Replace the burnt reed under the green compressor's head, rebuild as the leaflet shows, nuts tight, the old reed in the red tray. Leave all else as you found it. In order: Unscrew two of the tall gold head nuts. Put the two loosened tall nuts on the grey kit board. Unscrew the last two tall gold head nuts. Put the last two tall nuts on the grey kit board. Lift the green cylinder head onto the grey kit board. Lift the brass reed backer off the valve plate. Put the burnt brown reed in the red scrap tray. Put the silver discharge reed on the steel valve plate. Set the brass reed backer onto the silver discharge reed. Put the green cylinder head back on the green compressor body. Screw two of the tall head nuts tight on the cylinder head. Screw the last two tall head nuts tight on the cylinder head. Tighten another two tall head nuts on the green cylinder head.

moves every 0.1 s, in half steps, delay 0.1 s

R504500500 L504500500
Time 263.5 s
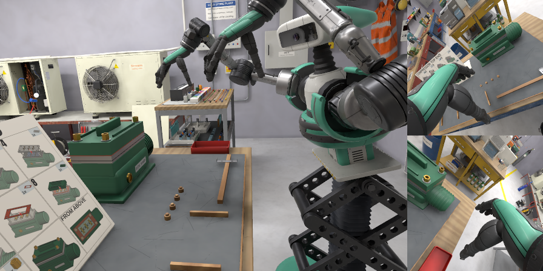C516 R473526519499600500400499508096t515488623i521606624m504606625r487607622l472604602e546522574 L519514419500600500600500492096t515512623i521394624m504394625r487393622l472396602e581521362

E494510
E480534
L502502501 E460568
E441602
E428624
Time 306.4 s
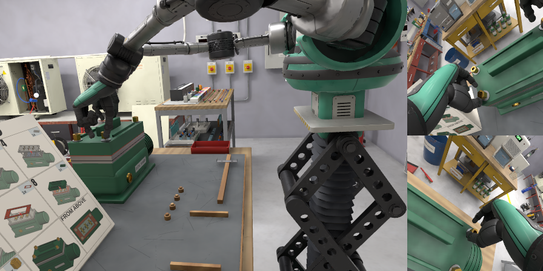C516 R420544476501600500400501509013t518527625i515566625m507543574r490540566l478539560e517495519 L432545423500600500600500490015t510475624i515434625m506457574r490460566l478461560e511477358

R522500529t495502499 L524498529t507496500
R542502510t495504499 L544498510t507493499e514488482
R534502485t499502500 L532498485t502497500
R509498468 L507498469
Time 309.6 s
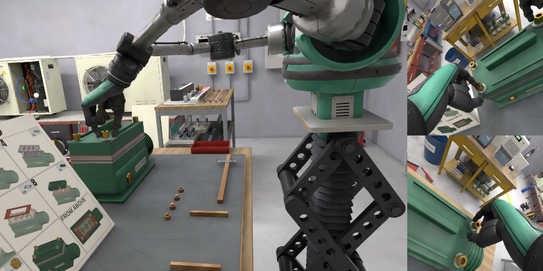C516 R425544474501600500400501510013t515528625i515568626m507544574r490540566l478539560e518496524 L437545421500600500600500490013t516473624i515433626m506457574r490460566l478461560e514477354

R466496517i500499500 L466496519i500501500
R491500534 L491498534
R504502542 L504500540
R504500540 L504498540t502497500
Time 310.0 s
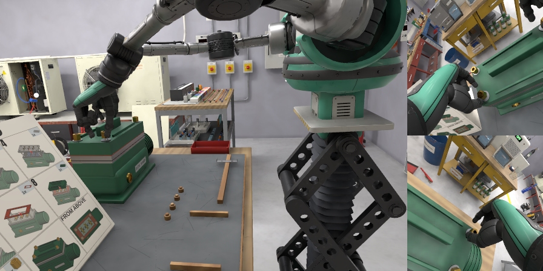C516 R420544476501600500400501510015t518525625i515566626m507543574r490540566l478539560e517496519 L432545424500600500600500490017t512477625i515434626m506457574r490460566l478461560e511476358

R522500525t497504499e513494545 L522500525t504494500
R541502504 L541502504t502495500
R526502484 L526500482t501499500
R494496473 L494496471t499500500
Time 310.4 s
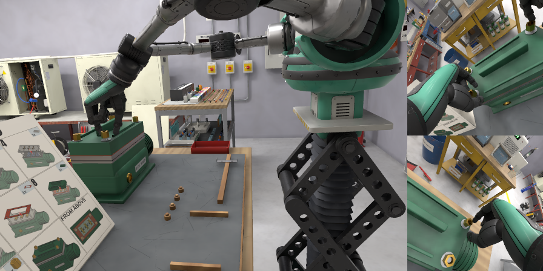C516 R425544481500600500400500510012t515528624i515566626m507543574r490540566l478539560e519495528 L437545428500600500600500490012t516472625i515434626m506457574r490460566l478461560e511476359

R482498476t500499500 L480498477e500498500
R488500490 Le499494504
hold
hold
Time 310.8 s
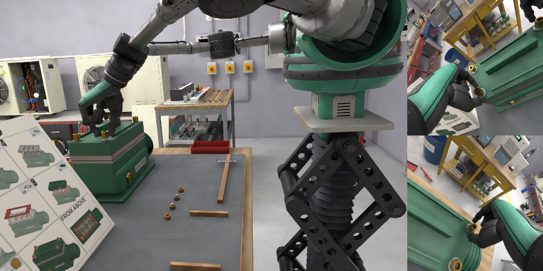C516 R423544476501600500400501510013t515527624i515567626m507543574r490540566l478539560e518495523 L434545424500600501600500490012t515472625i515434626m506457574r490460566l478461560e512476357

hold
hold
hold
R500498498 L502500498
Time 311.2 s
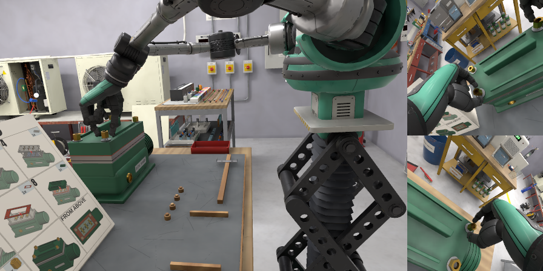C516 R423544477501600500400500510013t515527624i515567626m507543574r490540566l478539560e518495523 L435545425500600500600500490012t515472625i515434626m506457574r490460566l478461560e512476357

hold
L502498500
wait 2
Rt500504500i500494500 Lt500494500i500506500
R500500500
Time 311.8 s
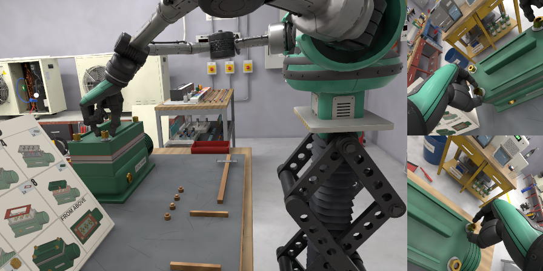C516 R423544477501600500400501510013t515527624i515567626m507543574r490540566l478539560e518495523 L435545424500600500600500490012t515472625i515434626m506457574r490460566l478461560e512476357

Rt500504500i500494500 Lt500494500i500507500
Rt500504500 Lt501497499i501504499
Rt500504500i500499499 Lt501492497i501509497m500500498r500500498l501500498
Rt500499500i500497499 Lt502487495i503514495m500500497r500500497
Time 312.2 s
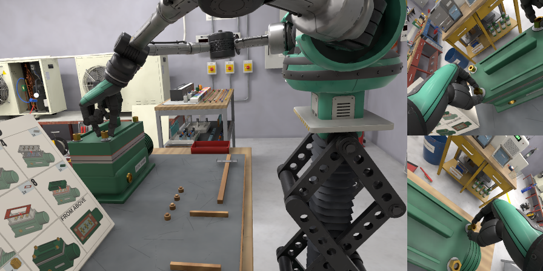C516 R423544477501600500400500510007t515531624i515562626m507543574r490540566l478539560e518495523 L435545424500600500600500490006t515469625i515438626m506457574r490460566l478461560e512476357

Rt501504499i501491498m500500499r500500499 Lt502485495l501500497
Rt501509497i502486496m500500497r500500497l501500497 Li502514495m500500497r500500497l501500497
Rt502514496i503483495 Lt502486496m500500497r500500497
Rm500500497r500500497 Lm500500497r500500497l501500497
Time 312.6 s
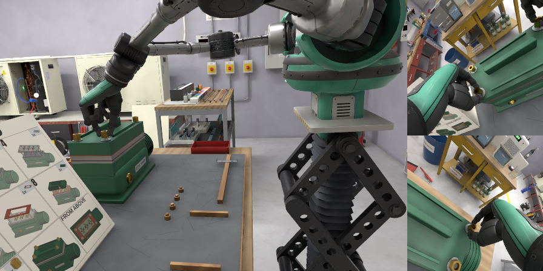C516 R423544477501600500400500510005t515532624i515560626m507544573r490540565l479539559e518495523 L435545424500600500600500490004t514467624i516440626m506457571r490460563l479461557e512476357

Rm500500497r500500497l501500498 Lm500500497r500500497
R502500500m500500497l500500498
Rm500500497r500500497l500500498 Lm500500497r500499497l500500498
Rm500500497r500500497l500500498
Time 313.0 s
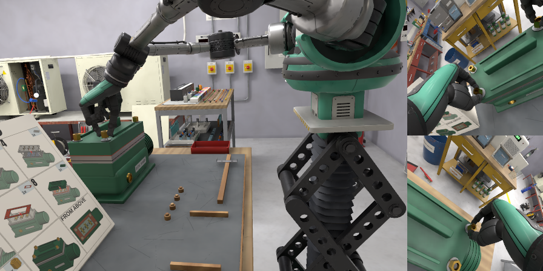C516 R423544477500600500400500510004t515532624i516559626m507544570r490540561l479539556e518495523 L435545424500600500600500490004t514467624i516440625m506456567r491460560l480461554e512476357

R502498500 L500496500m500500497l500499498
R502494500m500500497r500501497l500501498 L500492500
R502490500 L500490500t503486496m500499498r499499499l500499499
Rm500500497l500501498 L502492500
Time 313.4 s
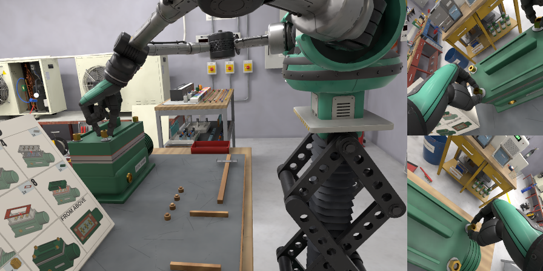C516 R423544477501600500400501510004t515532624i516559626m507544566r490540558l479540553e518495523 L435544424500600500600500490004t514467624i516440625m506456564r491459557l479460552e512475357

R502488500 L502490500
R502482502t502514496m500501498r499501499l500501499 L502482500r500499499l500499500
R500478500 L500478500
R500480500 L500480500
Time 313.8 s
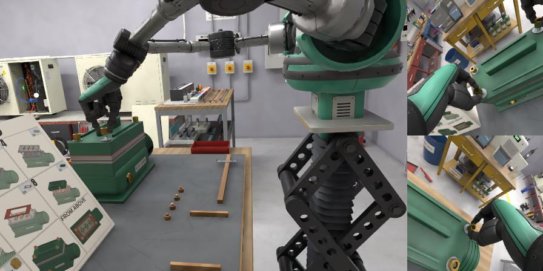C516 R423541477500600500400500510004t515532624i516559626m507544564r490541557l478541552e518494523 L435542424500600500600500490005t515467624i516440625m506455563r490458557l479460551e513475357

R500486500r500502499 L500486500
hold
hold
hold
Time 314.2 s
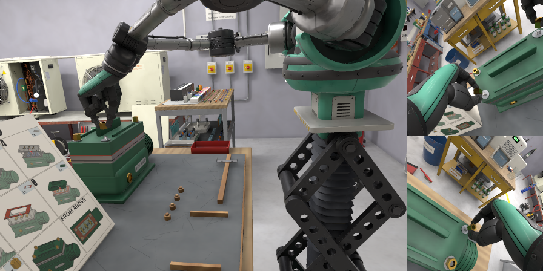C516 R423539477501600500400501510005t515532624i516559626m507545563r490543556l478542551e518493523 L435539424500600500600500490005t515467624i516440625m506455563r490458556l478459551e513474356

hold
hold
R500500500 L500500500
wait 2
R511502506 L510500497
R526502512500498500500 L523500491500502500500
R550506527500496500500 L545500477500506500500
